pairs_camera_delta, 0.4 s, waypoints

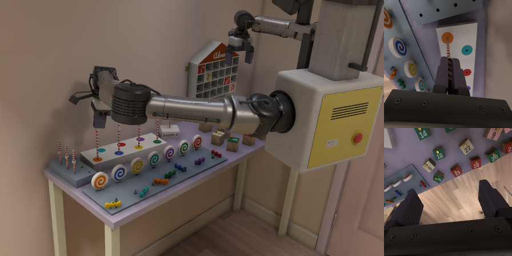R 199 -286 1692, -7 91 41, 86 -15 48, 94. L -330 -14 1406, -18 92 36, -40 -40 83, 5. Base. Camera 764, 7 -91 -41

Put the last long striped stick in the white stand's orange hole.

R: position x=+0 y=+0 z=+0 | L: position x=-2 y=+16 z=+7 rotation rx=-0.1 ry=+0.1 rz=+0.0 grip=+1 | base forward=+0 left=+0 turn_left=+0.0
